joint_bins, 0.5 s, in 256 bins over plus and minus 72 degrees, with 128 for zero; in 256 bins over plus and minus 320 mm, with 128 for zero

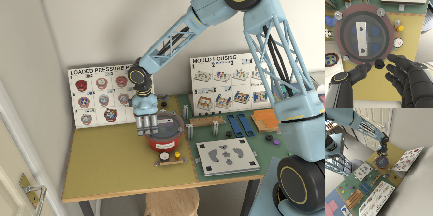R joints 40 42 36 107 -35 44 -112, 684 -148 160, 0 0 -100, -61 79 0, 40, tips 0 -33 176, 30 30 178, 0 31 178, -30 31 178. Torso joints 559. Camera 137 536 974, 43 -64 -64, -85 -53 -4

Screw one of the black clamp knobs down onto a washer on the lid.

132 132 134 128 120 129 100 68 128 128 128 128 128 128 128 128 128 128 128 128 128
